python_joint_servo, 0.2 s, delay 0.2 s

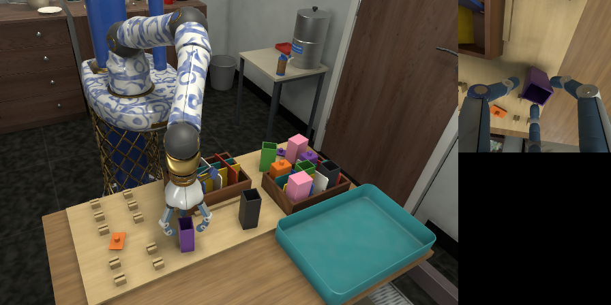R joints -21 65 -47 75 -131 -61 164, 628 -46 99, 0 0 -100, 96 -28 0, 59, tips 0 -37 147, 33 18 147, -33 19 146. Torso joints 585. Base. Camera 1154 -259 758, -67 42 -61, 49 87 6
arm.servo_j([-0.367, 1.131, -0.817, 1.303, -2.285, -1.064, 2.855])
arm.gripper.move(0.059)
arm.move_thumb(0.000, -0.037, 0.147)
arm.move_index(0.033, 0.018, 0.147)
arm.move_middle(-0.033, 0.019, 0.146)
torso.move(0.585)
base.move(0.000, 0.000, 0.000)

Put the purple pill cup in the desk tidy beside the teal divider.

arm.servo_j([-0.367, 1.130, -0.815, 1.306, -2.283, -1.060, 2.852])
arm.gripper.move(0.036)
arm.move_thumb(0.000, -0.025, 0.147)
arm.move_index(0.022, 0.012, 0.147)
arm.move_middle(-0.023, 0.013, 0.146)
